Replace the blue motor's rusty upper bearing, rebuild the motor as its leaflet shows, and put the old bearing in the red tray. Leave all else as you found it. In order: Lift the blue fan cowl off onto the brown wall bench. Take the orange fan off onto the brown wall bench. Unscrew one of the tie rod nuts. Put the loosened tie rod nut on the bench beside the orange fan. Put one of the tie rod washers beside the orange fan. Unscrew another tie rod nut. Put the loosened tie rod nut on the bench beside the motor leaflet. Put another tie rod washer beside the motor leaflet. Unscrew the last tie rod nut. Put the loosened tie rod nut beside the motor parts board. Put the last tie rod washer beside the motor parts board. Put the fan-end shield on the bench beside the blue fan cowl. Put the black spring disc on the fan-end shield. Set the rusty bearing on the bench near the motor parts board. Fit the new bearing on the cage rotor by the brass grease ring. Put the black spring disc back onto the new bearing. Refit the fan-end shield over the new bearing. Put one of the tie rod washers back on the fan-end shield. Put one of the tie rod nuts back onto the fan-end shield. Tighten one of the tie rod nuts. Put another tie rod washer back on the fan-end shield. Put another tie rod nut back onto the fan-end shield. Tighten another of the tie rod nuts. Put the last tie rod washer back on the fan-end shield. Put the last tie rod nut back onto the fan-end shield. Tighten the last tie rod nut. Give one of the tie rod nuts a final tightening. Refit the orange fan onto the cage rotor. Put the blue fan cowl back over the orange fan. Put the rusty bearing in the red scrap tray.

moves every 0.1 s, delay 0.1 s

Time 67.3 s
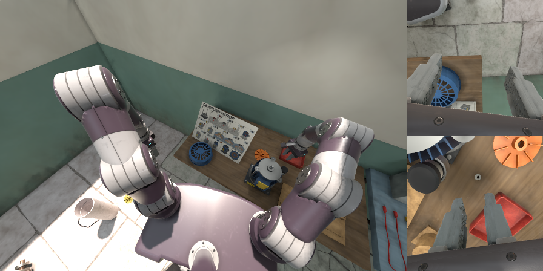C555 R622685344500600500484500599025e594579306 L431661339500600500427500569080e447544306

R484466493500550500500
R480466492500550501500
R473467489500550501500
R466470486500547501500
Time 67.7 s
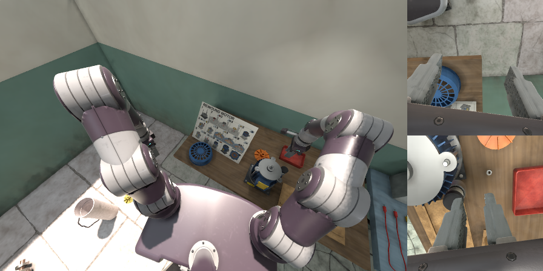C555 R615671341500600500555500584025e588566301 L431661339500600500427500569080e447544306

R456478482500534501500
R448489478500520501500
R445504477
R446516478499502501500
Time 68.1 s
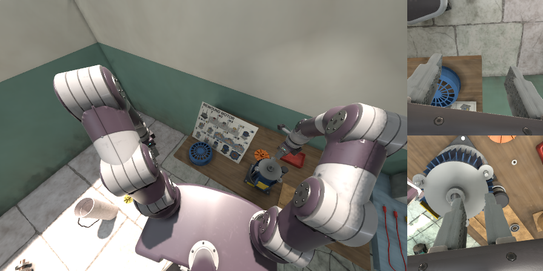C555 R596664333501600501585499553025e577554293 L431661339500600500427500569080e447544306

R453526481
R461532484
R474531488500500501500
R486525493
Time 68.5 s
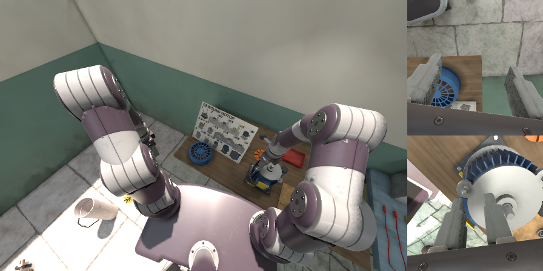C555 R577676326501600500585500552025e569555295 L431661339500600500427500569080e448544306

R495514496
hold
hold
hold
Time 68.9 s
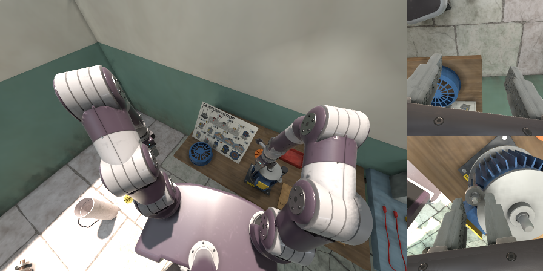C555 R575681324500600500585500552025e568559298 L431661339500600500427500569080e448544306

R500505499500499500500e499506499 Le503504496
R500510499e500509502
R500510499500499500500
R500507500
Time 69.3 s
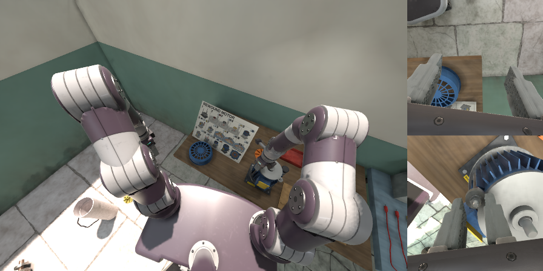C555 R575682324500600500585500553025e568560299 L431659339500600500427500569080e448543305

R500505499
hold
hold
R500499499501500500474
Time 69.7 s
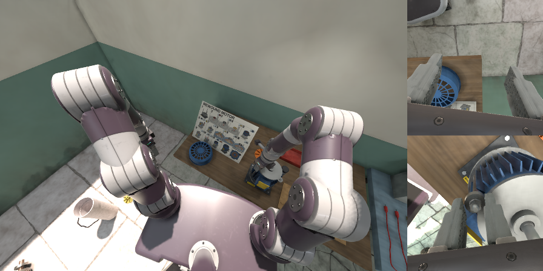C555 R575684324500600500585500553025e568562300 L431659339500600500427500569080e448543305

hold
hold
hold
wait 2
R500499498500476500500
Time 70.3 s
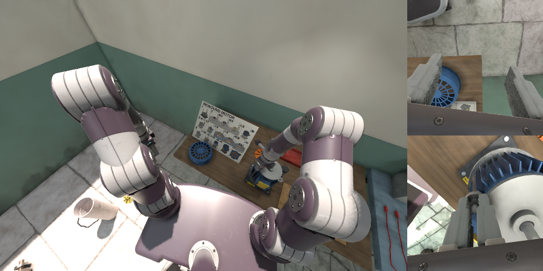C555 R575684325500600500585500553012e568562300 L431659339500600500427500569080e448543305

R500499498499452500500
R500499498499443500500
R500499499500443500500
R500499499500443500500
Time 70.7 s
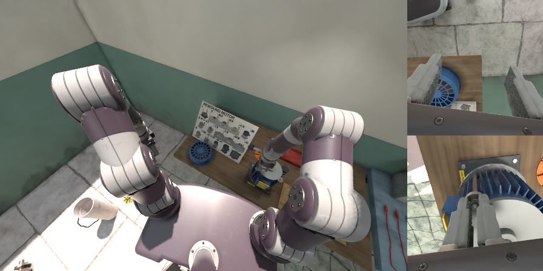C555 R575684324500600500534500594012e568562300 L431659339500600500427500569080e448543305

R500499499500443500500
R500499499500443500500
R500499499500443500500
R500499499500442499500
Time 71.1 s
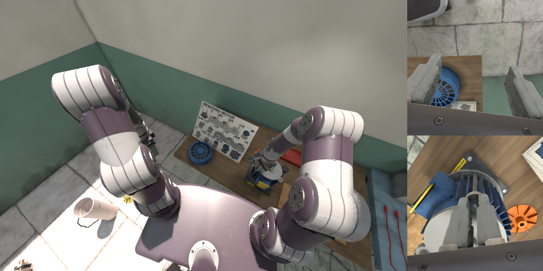C555 R575684325500600500452500588012e568562300 L431659339500600500427500569080e448543305

R500499499500442499500
R500499499500443500500
R500499499500443500500
R500499499500442500500
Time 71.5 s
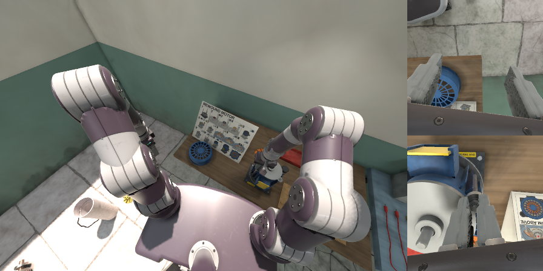C555 R575684325500600500402500522012e568561300 L431659339500600500427500569080e448543305

R500499499500442499500
R500499499500443499500
R500499499500443499500
R500499499500443500500
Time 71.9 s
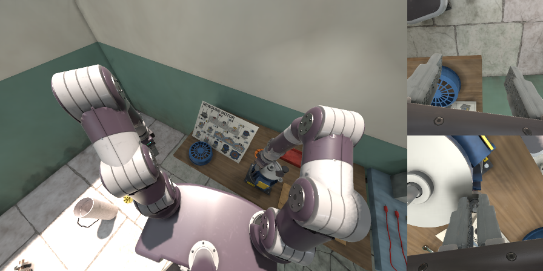C555 R575683325500600500420500441012e568561300 L431659339500600500427500569080e448543305

R500499499500443499500
R500499499500443499500
R499499499500442500500
R499499499500442500500
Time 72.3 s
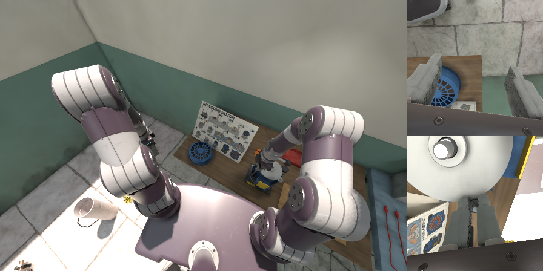C555 R575683325500600500492500400012e568561300 L431659339500600500427500569080e448543305

R499499499500442500500
R499499499500443500500
R500499499500447500500
R500499499500467500500
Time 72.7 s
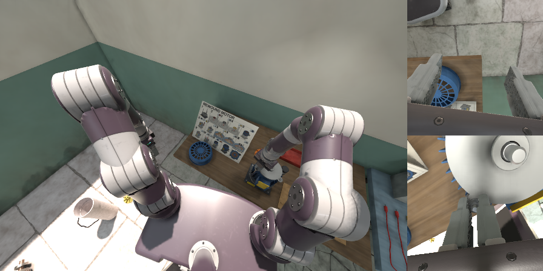C555 R575683325500600500569500428012e568561300 L431659339500600500427500569080e448543305

R500499499500488500500
hold
hold
R500499499500500500514
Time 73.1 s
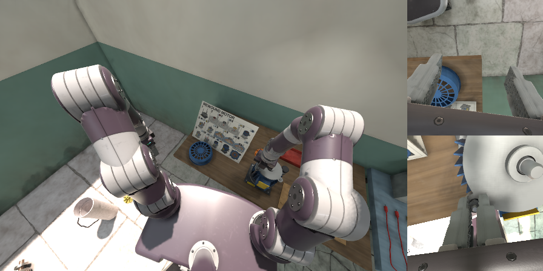C555 R575683325500600500582500443012e568561300 L431659339500600500427500569080e448543305

R500499499500500500509
hold
hold
R500500498501513500500
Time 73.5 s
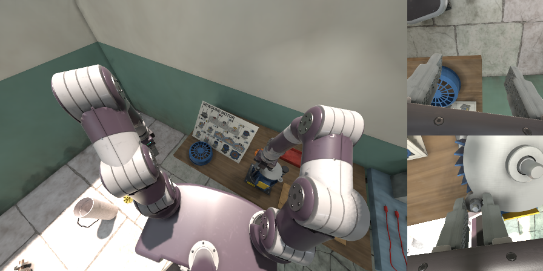C555 R575683325500600500582500443021e568561300 L431659339500600500427500569080e448543305

R500500498501536500500
R500499499500553500500
R500499499500558501500
R500499499500559501500
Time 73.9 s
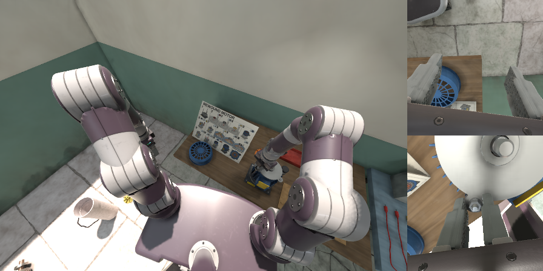C555 R575683325500600500539500408021e568561300 L431659339500600500427500569080e448543305

R500499499500559500500
R500499499500558500500
R500500499500559500500
R500500499500559500500
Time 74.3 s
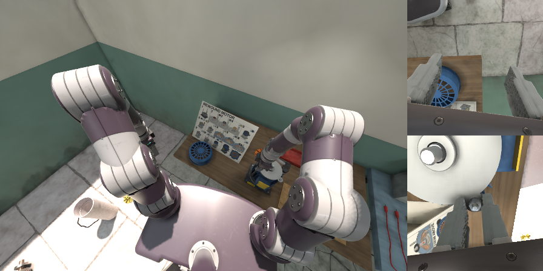C555 R575683325500600500455500411021e568561300 L431659339500600500427500569080e448543305

R500499499500559500500
R500499499501558500500
R501499499501559500500
R500499498500559501500
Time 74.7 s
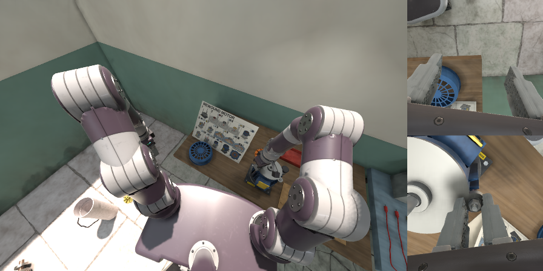C555 R575683325501600500403501477021e568561300 L431659339500600500427500569080e448543305

R500499498500559501500
R500499499500558500500
R500499499500559500500
R500500499501559500500
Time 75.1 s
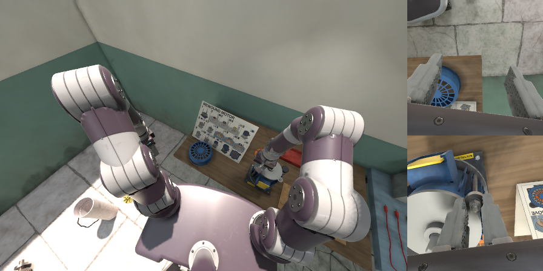C555 R575683325500600500420501560021e568561300 L431659339500600500427500569080e448543305

R501500499501559500500
R500499499501558501500
R500499499500558501500
R500499499500559500500
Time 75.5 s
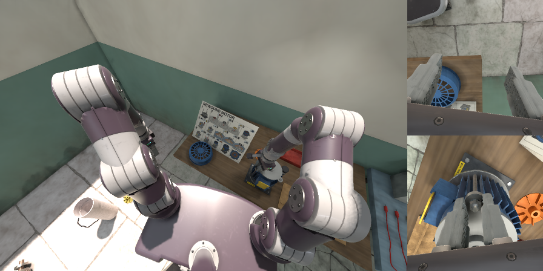C555 R575683325500600500494500600021e568561300 L431659339500600500427500569080e448543305

R500499499500559500500
R500499499501558500500
R501500499501559500500
R500500499500546500500
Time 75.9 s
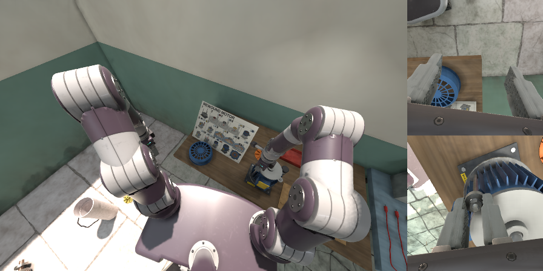C555 R575683325500600500573500569021e568561300 L431659339500600500427500569080e448543305

R500499499500523500500
hold
hold
hold
R500500499500500500479
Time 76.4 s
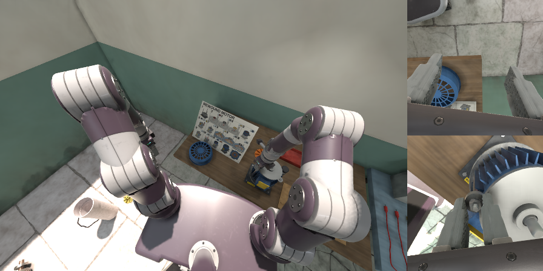C555 R575683325500600500591500542021e568561300 L431659339500600500427500569080e448543305

hold
hold
hold
R500499499500486500500
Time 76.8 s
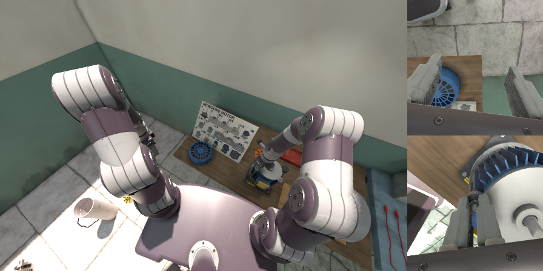C555 R575683325500600500591500542012e568561300 L431659339500600500427500569080e448543305

R500499499500463500500
R500499499500447500500
R500499499500443500500
R500499499500442500500
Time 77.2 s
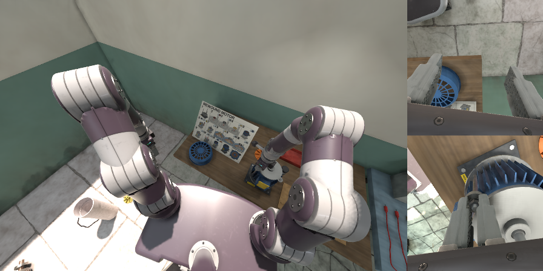C555 R575683325500600500562500579012e568561300 L431659339500600500427500569080e448543305

R500499499500442500500
R500499499500441500500
R500499499500441500500
R500499499500442500500
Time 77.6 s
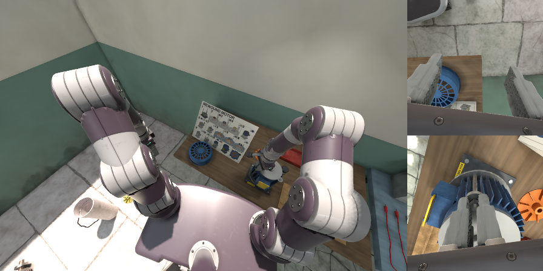C555 R575683325500600500480500598012e568561300 L431659339500600500427500569080e448543305

R500499499500442500500
R500499499500442500500
R500499499500441499500
R500499499500441499500
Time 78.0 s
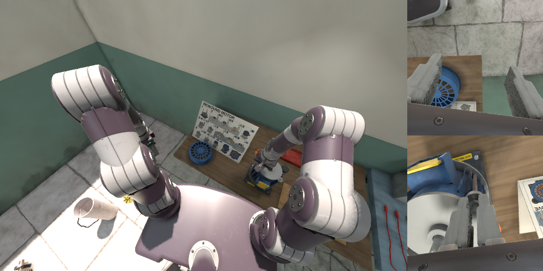C555 R575683325500600500412500548012e568561300 L431659339500600500427500569080e448543305

R500499499500441500500
R500499499500441500500
R500499499500441499500
R500499499500442499500
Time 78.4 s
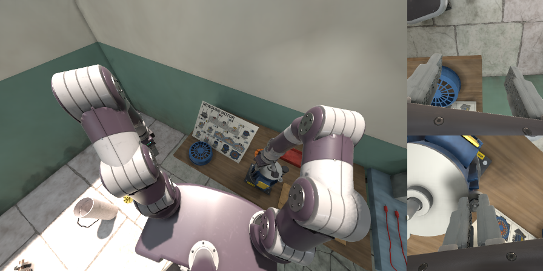C555 R575683325500600500407500463012e568561300 L431659339500600500427500569080e448543305

R500499499500441500500
R500499499500441500500
R500499499500441500500
R500499499500442500500
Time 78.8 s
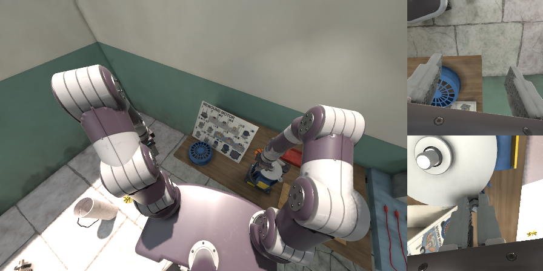C555 R575683325500600500469500405012e568561300 L431659339500600500427500569080e448543305

R500499499500442499500
R500499499500441499500
R500499499500441500500
R500499499500455500500
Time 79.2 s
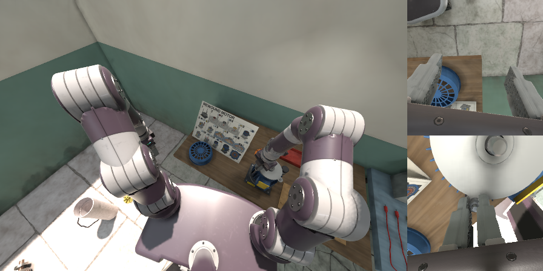C555 R575683325500600500552500415012e568561300 L431659339500600500427500569080e448543305

R500499499500477500500
hold
hold
R500499499500501500515
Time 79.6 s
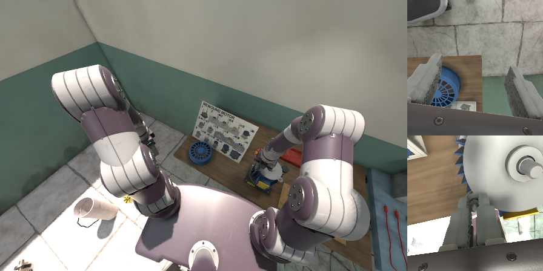C555 R575683325500600500583500444012e568561300 L431659339500600500427500569080e448543305

R500499499500500500509
hold
hold
R500500498500505500500
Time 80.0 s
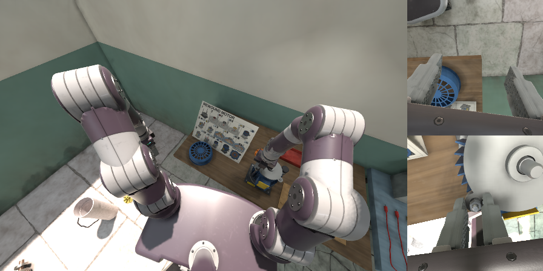C555 R575683325500600500583500444021e568561300 L431659339500600500427500569080e448543305

R500500498500525500500
R500499499501546500500
R500499499501556500500
R500499498500558500500
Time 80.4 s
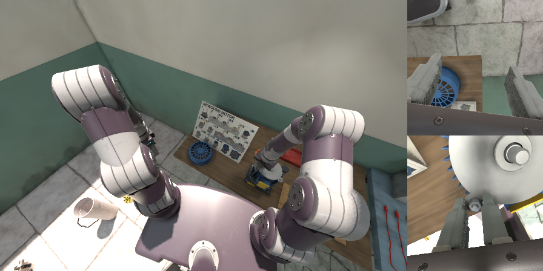C555 R575683325500600500558500418021e568561300 L431659339500600500427500569080e448543305

R500499499500559501500
R500499499500559501500
R500500499500559500500
R500500499500559500500
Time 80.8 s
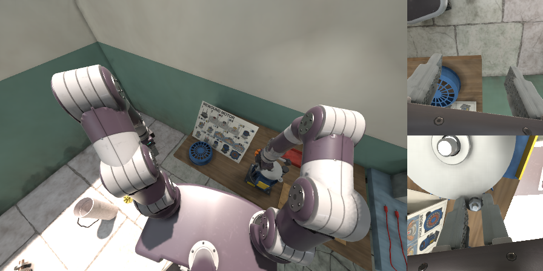C555 R575683325500600500475500403021e568561300 L431659339500600500427500569080e448543305

R500499499500559500500
R501499499500559500500
R500499499500558500500
R500500499501559500500
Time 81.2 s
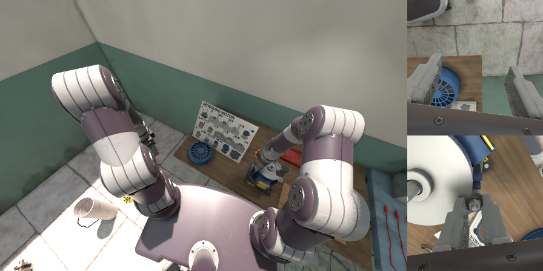C555 R575683325500600500410500457021e568561300 L431659339500600500427500569080e448543305

R500500499501559500500
R500499498500559501500
R500499499500559501500
R501499499501558500500
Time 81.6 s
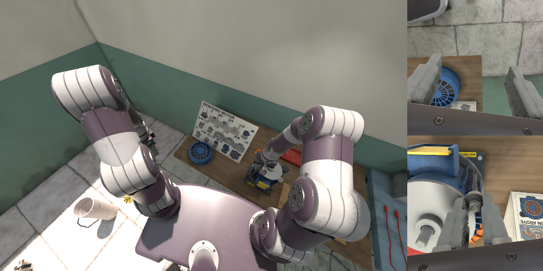C555 R575683324500600500409500542021e568561300 L431659339500600500427500569080e448543305

R500499499501558500500
R500499499500559501500
R500499499500559501500
R500499499500558500500
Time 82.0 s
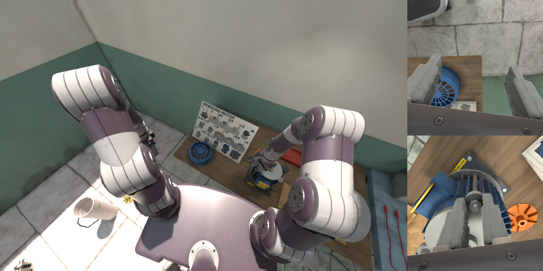C555 R575683325500600500474500596021e568561300 L431659339500600500427500569080e448543305

R500500499500559500500
R500500499501559500500
R500499499501559500500
R500499499500554500500
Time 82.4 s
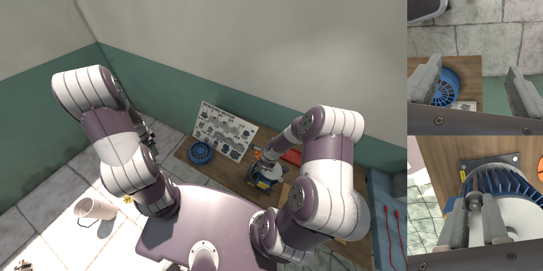C555 R575683325500600500557500582021e568561300 L431659339500600500427500569080e448543305

R500499499500534500500
R500499499500513500500
hold
hold
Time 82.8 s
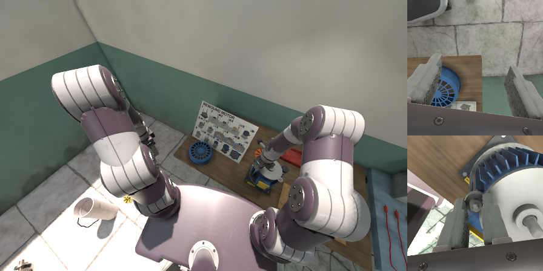C555 R575683325500600500591500542021e568561300 L431659339500600500427500569080e448543305

R501500499500499500479
hold
hold
hold
